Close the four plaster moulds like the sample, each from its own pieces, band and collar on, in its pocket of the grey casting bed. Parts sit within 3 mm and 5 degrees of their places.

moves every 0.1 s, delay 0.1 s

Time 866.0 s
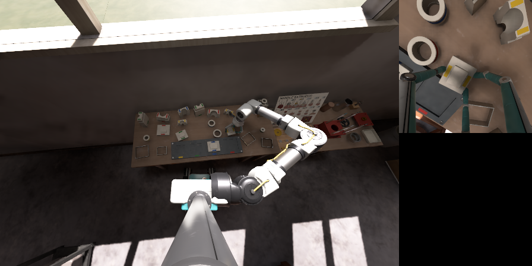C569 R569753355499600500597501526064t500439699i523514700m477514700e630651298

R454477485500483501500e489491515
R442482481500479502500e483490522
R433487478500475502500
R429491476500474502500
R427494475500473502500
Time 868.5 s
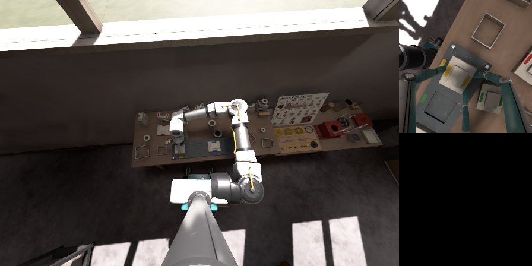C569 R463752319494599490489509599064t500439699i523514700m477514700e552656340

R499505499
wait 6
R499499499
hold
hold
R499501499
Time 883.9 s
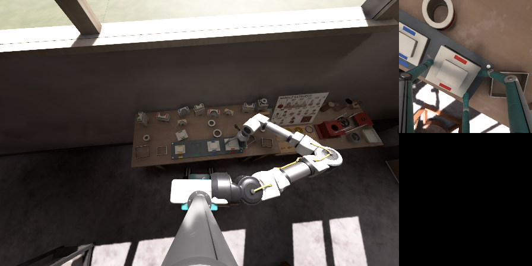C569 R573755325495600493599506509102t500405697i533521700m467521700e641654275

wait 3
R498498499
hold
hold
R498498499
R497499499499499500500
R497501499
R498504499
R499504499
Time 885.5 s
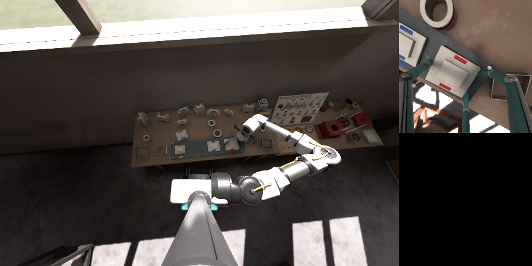C569 R573757325495600492599506510102t500405697i533521700m467521700e640654277

R497500497504500497500
R496500495505500496500
R496500496505500497500
hold
R498499498
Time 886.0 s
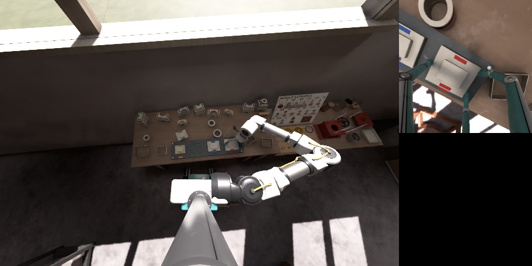C569 R573758325499600498599502510102t500405697i533521700m467521700e640654277

hold
hold
Rt500493499i512507500m488507500
Rt500494500i521512501m479512501
Rt500494499i521512500m479512500
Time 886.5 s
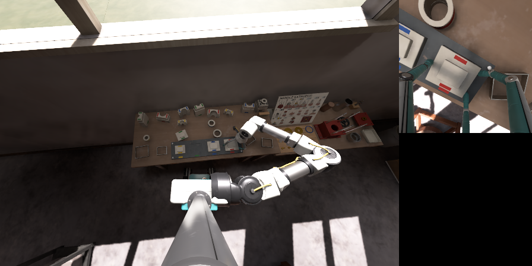C569 R573758325499600499599501510112t500402698i538524700m462524700e640654277

R499499499500500499500t500493498i516509498m484509498
Rt500497500i503501499m496501499
Ri501498499m497500499
Rt500502501i499497500m503497500
Ri498497500m504498500
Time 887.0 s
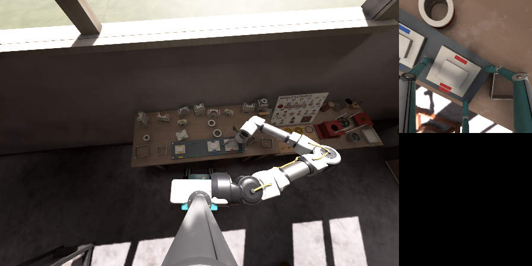C569 R573758325500600499599500510139t500396697i553530699m445532699e640654277

Rt500502500i499499501
Rt500501500i499501500m504498501
Ri500501500m505498502
Rm505498502
Rm506497501
hold
R499496501501499500500m501499499
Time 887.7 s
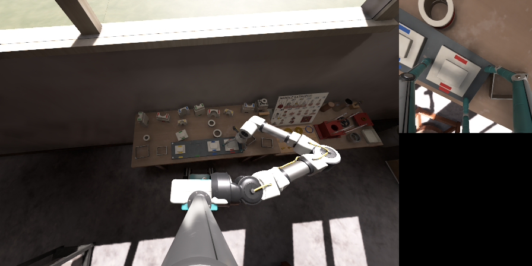C569 R573758325500600499599500510132t500398697i551530699m452529701e640654278

R498488504501498500500t500501500m496501499
R496478513500493500500i501500500m495502499
R494469526500487500500t500501501e496487513
R492465544500479500500
R489465561501472500500
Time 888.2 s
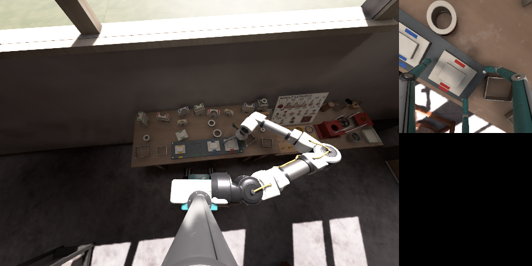C569 R572751331500600499598500520134t500399698i552530699m448530700e639652279

R487471572501467500500
R485477579501464500500
R485483582500462500500e466492553
R484487583501461500500e462495553
R485490580501462500500e460499550
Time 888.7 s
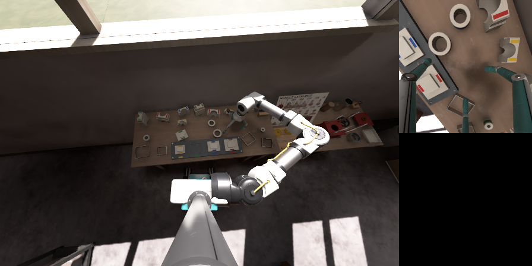C569 R567740362500600499577501564134t500399698i552530699m448530699e629647299

R486494574502465500500e461501545
R488497561502471500500e465504535
R491500546502478500500
R494503529502485500500
R497505515
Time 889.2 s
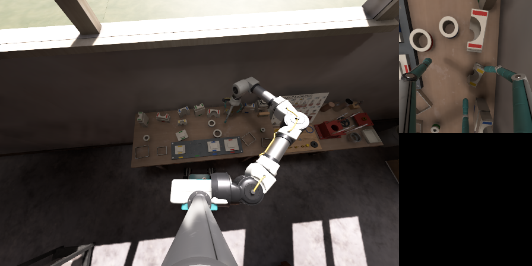C569 R562739389500600499543501590134t500399698i552530699m448530699e613647316

R499508505
R499509501
R499509500
R499508499500500500500
R499506499
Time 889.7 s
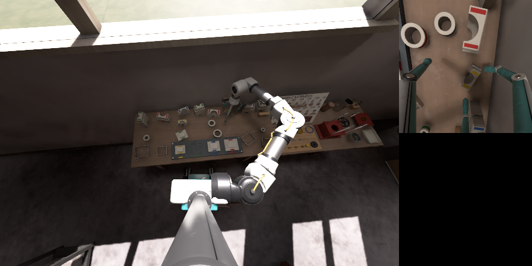C569 R562743392499600501539500592134t500399698i552530699m448530699e611649319

hold
hold
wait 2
R499502498
R499506498
R499514498500500499500
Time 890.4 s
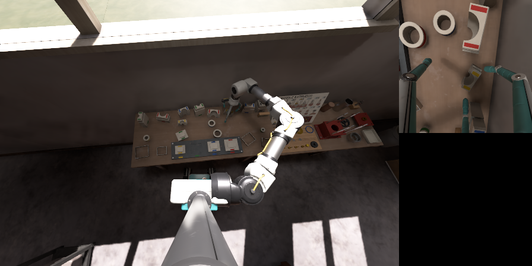C569 R562745392499600500539500592134t500399698i552530699m448530699e610650319

R499520499
R499520499
R499516499
hold
R499503499
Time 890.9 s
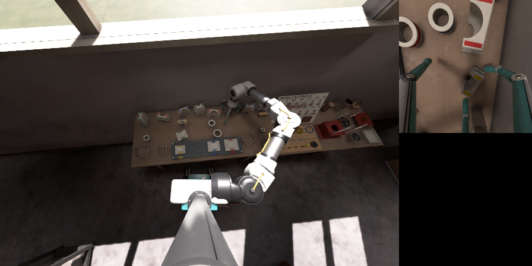C569 R562752391500600500539500592134t500399698i552530699m448530699e609653320

hold
hold
hold
Ri488493500m511494500
Ri482490501m518490501
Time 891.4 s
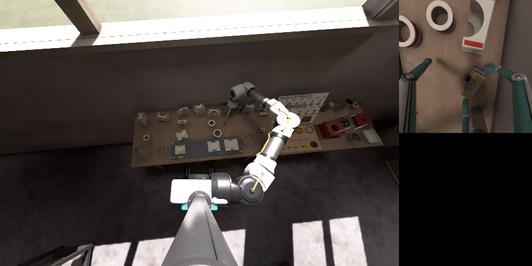C569 R562753391500600500539500592134t500399698i552530699m449530699e609654320

Ri483490501m517490501
Ri485491500m515491500
Ri482491499m518491499
Ri483494499m517494499
Ri483497499m517496499
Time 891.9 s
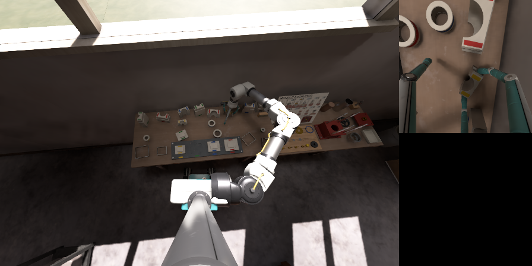C569 R562753392500600500539500592112t500399698i539518701m461518701e609654320

Rm517497498
hold
hold
R499493498
R498484498
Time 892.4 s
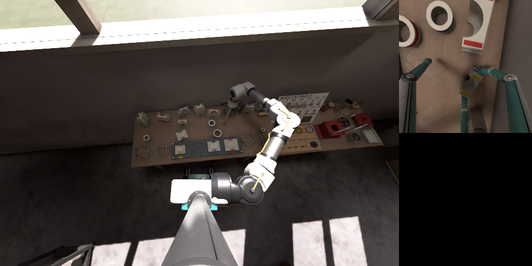C569 R562753392500600501539499592112t500399698i539519702m461519702e609654320

R497469497500502500500
R494456495500504500500
R488447490500509500500
R480444484500514500500e503473495
R470447476500522500500e500472497
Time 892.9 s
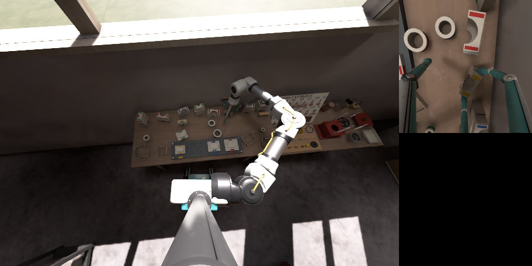C569 R560738390500600500544500590112t500399698i539519702m461518702e611648318

R462452470499527500500
R457461465499532500500
R454469464499534500500
R453478462500535500500
R452484462500535500500
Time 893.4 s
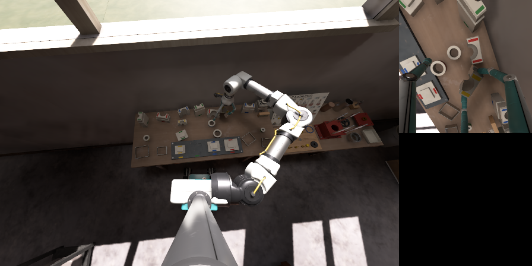C569 R544721377500600500577500564112t500399698i539519702m461518702e610637318

R453490462500535500500
R453494462499535500500e482487510
R453498462499535500500e481490511
R452501462499535500500e479490512
R453504462500536500500
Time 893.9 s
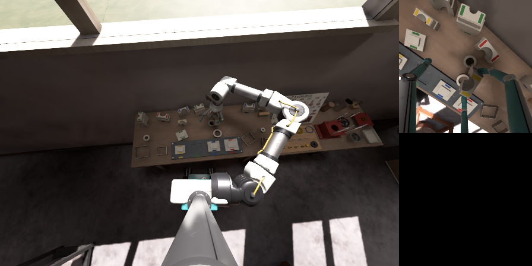C569 R525719362500600500598500519112t500399698i539519702m461518702e603632321

R453505462500536500500
R453507462500536500500
R452508462500535500500
R452509462500535501500
R452510462500535501500e462493514
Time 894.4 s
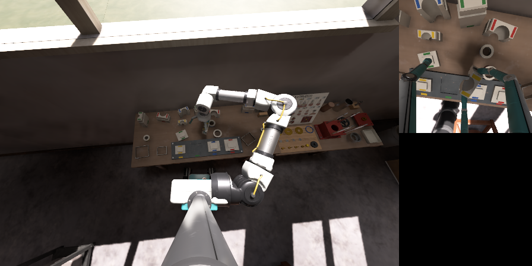C569 R506722346501600500595499468112t500399698i539519702m461518702e591629328

R453510462500535501500
R453510462500535500500
R453511462499536500500
R453512462499536500500
R453512462500536500500
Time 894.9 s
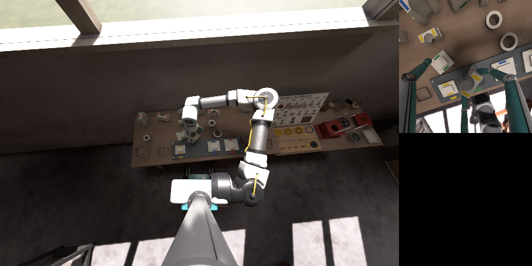C569 R486727331500600500567499426112t500399698i539519702m461518702e572626334

R453512463500535500500
R455511464500533500500
R458511467500531501500e451497500
R465512472500526501500
R473512479500520501500
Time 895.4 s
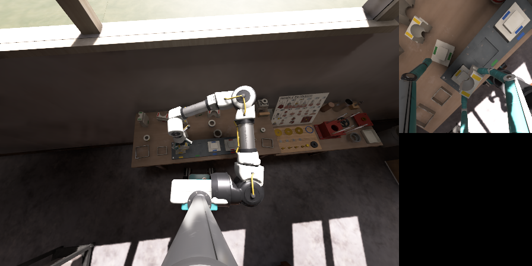C569 R469732316500600500525500403112t500399698i539519702m461518702e550625336

R483511486500513500500
R491511492
R496510496
R499510498
R499509499
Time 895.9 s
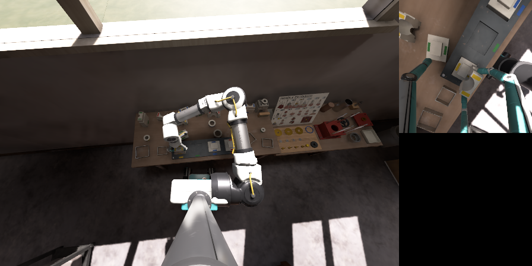C569 R463737312500600500510500401112t500399698i539519702m461518702e540626336

R499508499
R499506499
R499505499
hold
hold
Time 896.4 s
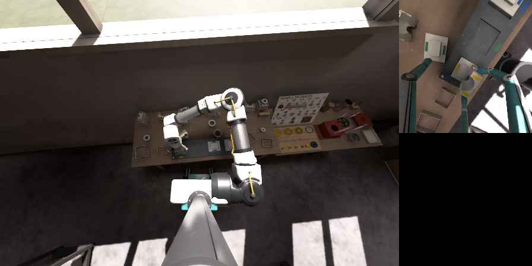C569 R463740312500600500510500401112t500399698i539519702m461518702e539628336

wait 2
R500500500
R500501501
R500503503501500500500
R499504503
R499505502
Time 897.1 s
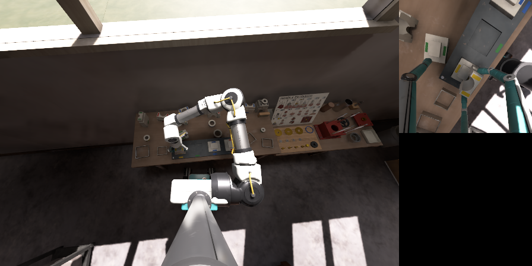C569 R463742313500600500511500401112t500399698i539519702m461518702e539629337

R499505501
R499505500
R499505500
R499505500
R499503501
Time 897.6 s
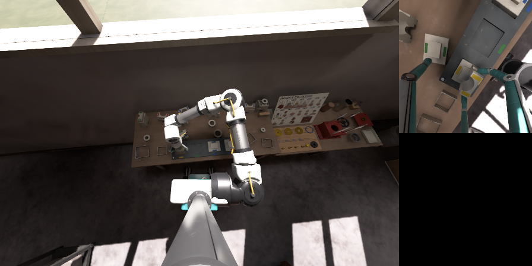C569 R463744314500600500511500401112t500399698i539519702m461518702e539630337

R499503501
R499503500
R499504499
R499504499
hold
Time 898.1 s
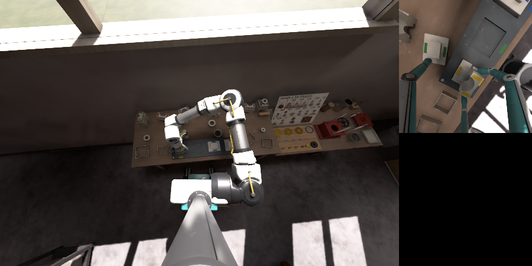C569 R463746314500600500511500401112t500399698i539519702m461518701e538631337

R499499499
hold
hold
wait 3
Rt500506501i514508500m486508500
Ri521512500m479512500
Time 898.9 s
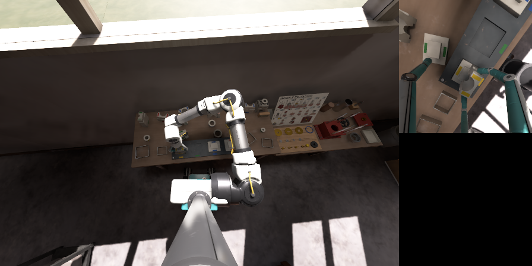C569 R463745314500600500511500401112t500399698i539519702m462518701e538631337

Rt500506500i521512499m479512499
Rt500506500i507505498m493505498
Ri495500498m505500498
Ri492498499m508499500
Ri494499499m505499500
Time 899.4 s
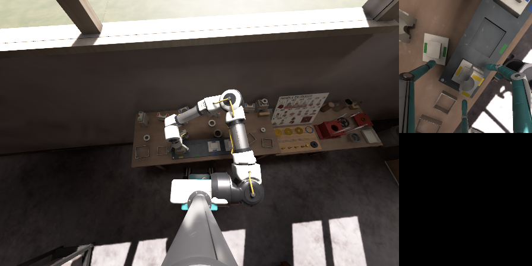C569 R463746314500600500511500401132t500410699i557530700m444530700e538631337

hold
hold
hold
R499492499m501500500
R499484500500499500500
R500474502500496500500
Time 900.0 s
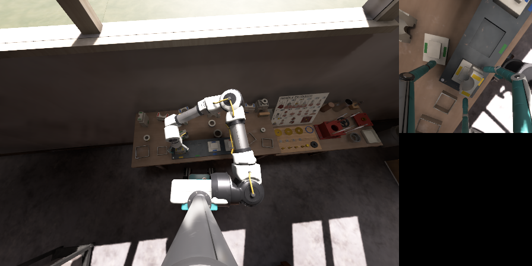C569 R463744314500600500511500401125t500411699i551529700m449529700e538631337

R500468504500492500500
R502470509500484500500
R503475514500476500500
R505484520500467500500
R505491525500460500500
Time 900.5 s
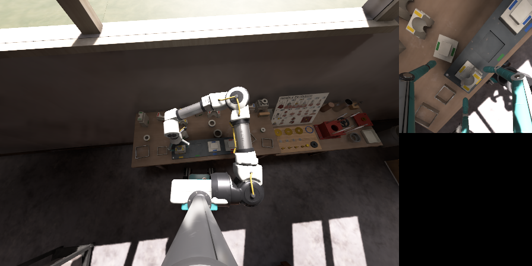C569 R464733318499600500531501405125t500411699i551529700m450529700e544626337

R506498528500455500500
R506502529500453500500
R507506529501453499500
R507510528501453500500
R507512529501453500500e511516503
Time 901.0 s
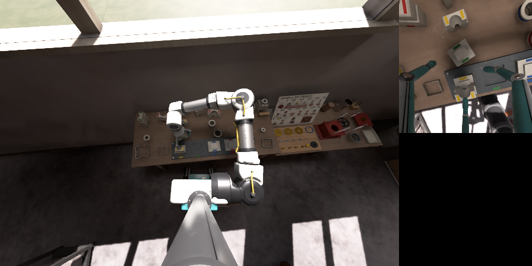C569 R467733330499600500582500442125t500411699i551529700m450529700e551632338

R506514529500453500500
R506515529501452500500
R506517528501453500500
R506518526501457500500
R505518523501462500500
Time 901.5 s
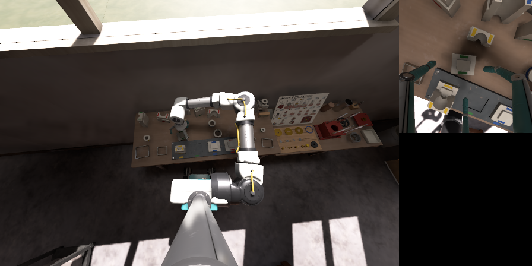C569 R470740342499600500600501507125t500411699i551529700m450529700e555639339

R504518518501470500500
R502517512501479500500
R501517506500488499500
R500516502
R499515500
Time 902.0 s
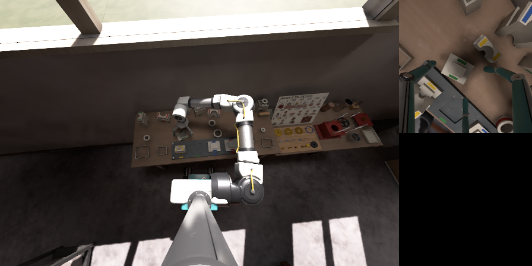C569 R471748348500600500591500541125t500411699i551529700m450529700e556646340

R499514499
R499512499
R499509499
R499505499
hold
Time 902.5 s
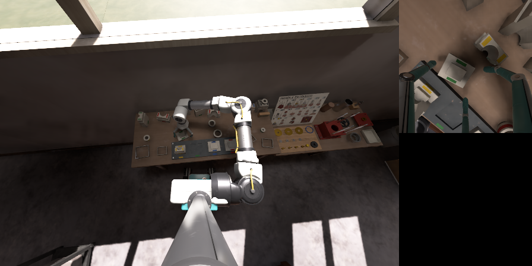C569 R471753348500600500591500541125t500411699i551529700m450529700e555650340

hold
hold
Ri490494500m510494499
hold
Rm507496500
Ri498499500
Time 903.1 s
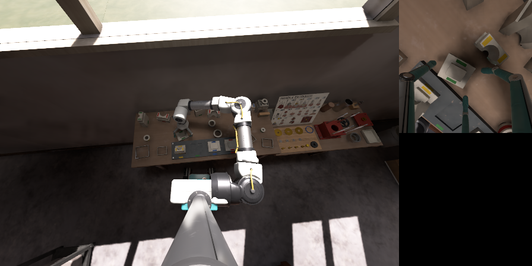C569 R471753348500600500591500541112t500411699i543525700m458524699e554650340

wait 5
R500502499
R500506498
R500512498
R500518499501500501500
R500518499
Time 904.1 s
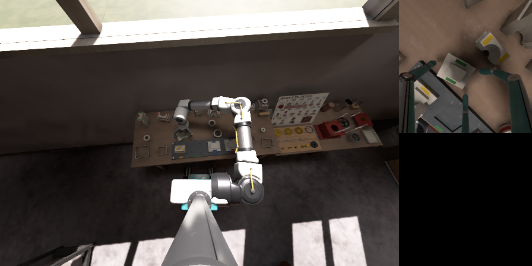C569 R472755348500600500591500541110t500411699i541524700m459523700e554651340

R500515499
R499508499
hold
hold
hold
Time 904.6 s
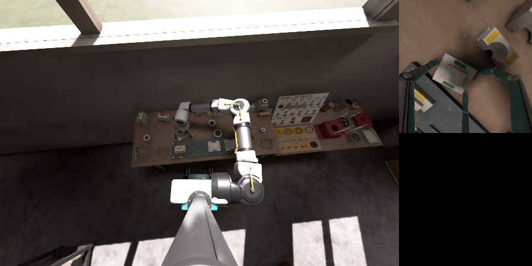C569 R472761348499600500591501541110t500411699i541524700m459523700e554654340

hold
Rt500509500i485491500m515491500
hold
Rt500509500i485492500m515492500
Rt500508500i486492499m513492499
Rt500513501i486490499m514490499
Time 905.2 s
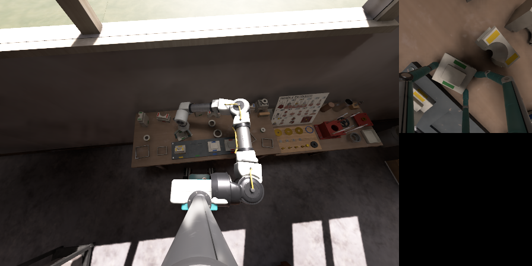C569 R472761348499600500591501541082t500418699i525516700m475516700e554654340

Rt500517501i486488497m514488497
Rt500522502i488486496m512486496
Rt500523503i491484495m509484495
Rt500522503i495482495m505483495
hold
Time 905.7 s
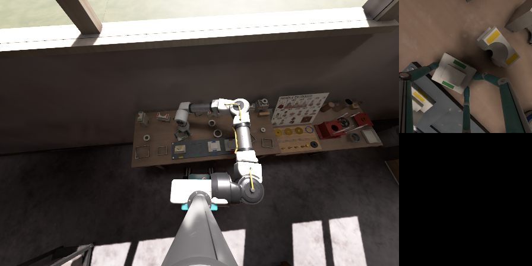C569 R472761348499600500591500541072t500419698i518514700m482514700e554654340

hold
hold
R499491499
R499483499
R500472499e503483500
R501464497e507476499
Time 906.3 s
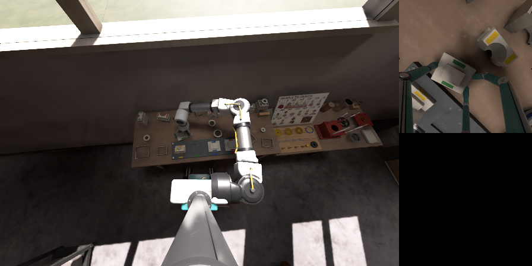C569 R472759348499600500591501541073t500418698i519513700m481513699e555653340

R506457493499502499500
R513453486499504498500
R523454476498507498500
R533456466498510497500
R543463457498513496500
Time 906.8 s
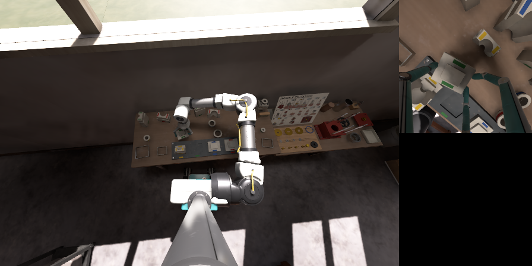C569 R476742344500600500592500538073t500418698i519513700m481513699e560642339

R549470451497515495500
R550481450497515495500
R547491453496514496500e538489488
R538503461497512497500e530497491
R529512470497509497500e521502494
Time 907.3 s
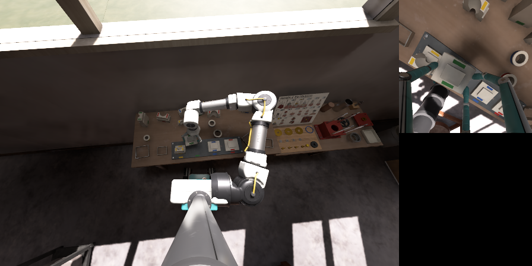C569 R495732326505600496598496519073t500418698i519513700m481513699e576632335

R517520481498506498500
R508525490
R502529495
R500531498
R499530499
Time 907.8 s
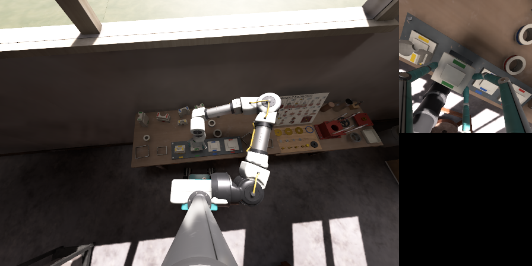C569 R503740318507600493599494510073t500418698i519513700m481513699e580635334

R499528499
R499523499
R499519498
R500511499
R499505499
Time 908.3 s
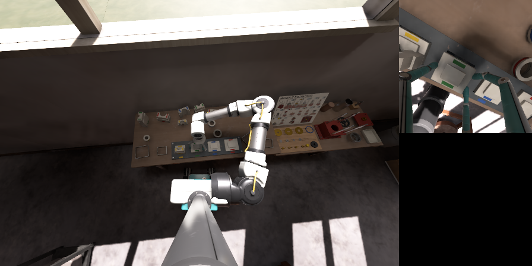C569 R503751318507599493599493510073t500418698i519513700m481513699e578643336

hold
hold
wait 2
R500501498
R500503498501500500500
R500505498
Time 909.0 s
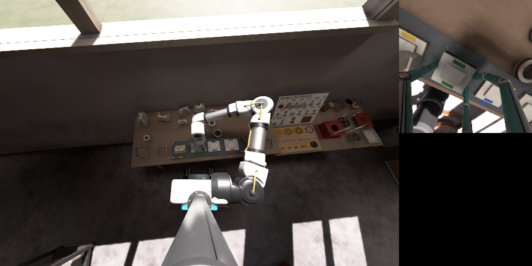C569 R504753318507600493599494511073t500418698i519513700m481513699e578644336

R499506499
R498505500
R497502501
R497500501
R497499501501500501500
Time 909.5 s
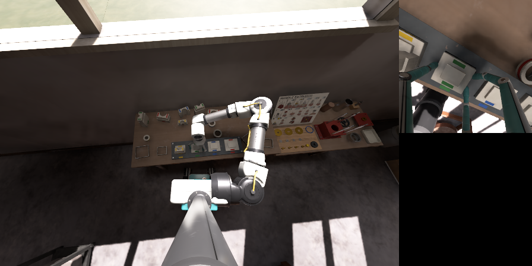C569 R503756318507600494599493510073t500418698i519513700m481513699e577645336

R498501500502501502500
R500502498503501503500
R502503496505500505500e511498496
R502504496506500506500
R502503496505500505500
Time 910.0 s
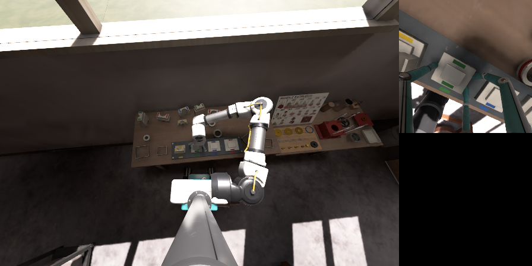C569 R503756318504600497599496510073t500418698i519513700m481513699e578645336

hold
R500500498
hold
hold
R499499499
hold
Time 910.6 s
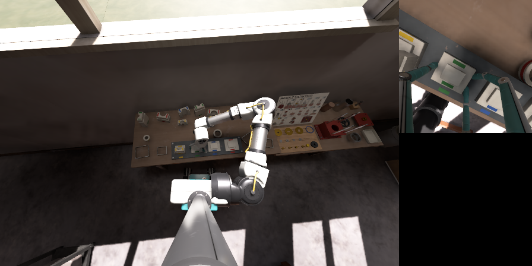C569 R504757318500600501600500510073t500418698i519513700m481513699e580645335

hold
Rt500494501i514508500m486508500
Rt500497502i519511502m481511502
Rt500497502i521512503m479512503
Rt500492500i520513501m480513501
Rt500488497i516510498m480513500
Ri508505498m481512499
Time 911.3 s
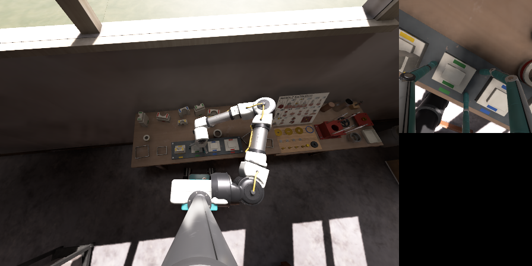C569 R504757318500600501600500510110t500411700i543527702m461524701e581645335

Ri499499499m484509497
Ri496497500m493504497
R499500499t500501501m504496498
Rt500503502i499498500m510492501
Rt500504502m509493502
